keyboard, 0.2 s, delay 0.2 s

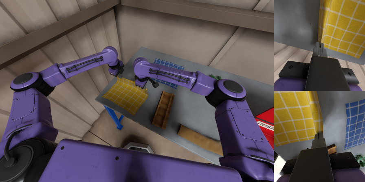R 45 516 384, 11 97 19, 49 -22 84, 2. L -118 520 479, 11 97 19, -49 22 -84, 2. Base. Head 9 56. Camera 602, 0 83 56, 100 0 0

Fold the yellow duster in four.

R> a12 r1 s19 i3 l2 x2 L> a11 s17 i3 l2 x2
